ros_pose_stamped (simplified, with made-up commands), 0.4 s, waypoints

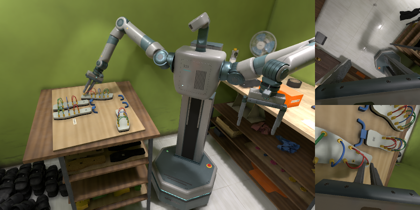R 210 -834 68, 42 -38 -83, 64 -52 56, 18. L 471 380 319, 0 0 -100, 0 -100 0, 128. Base. Camera 1315 276 833, -79 -34 -51, -42 91 4
right_pose: {position: {x: 0.2101, y: -0.8340, z: 0.0684}, orientation: {x: 0.864, y: 0.408, z: 0.115, w: 0.273}}
right_gripper: {position: 0.0182}
left_pose: {position: {x: 0.4714, y: 0.3799, z: 0.3194}, orientation: {x: -1.000, y: -0.001, z: 0.000, w: 0.000}}
left_gripper: {position: 0.1280}
base: {forward: 0.0000, left: 0.0000, turn_left: 0.000}

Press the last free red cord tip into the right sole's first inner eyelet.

right_pose: {position: {x: 0.2110, y: -0.8339, z: 0.0680}, orientation: {x: 0.864, y: 0.408, z: 0.114, w: 0.273}}
right_gripper: {position: 0.0002}
left_pose: {position: {x: 0.4721, y: 0.3803, z: 0.3188}, orientation: {x: -1.000, y: -0.001, z: 0.001, w: 0.000}}
base: {forward: 0.0001, left: -0.0001, turn_left: 0.000}
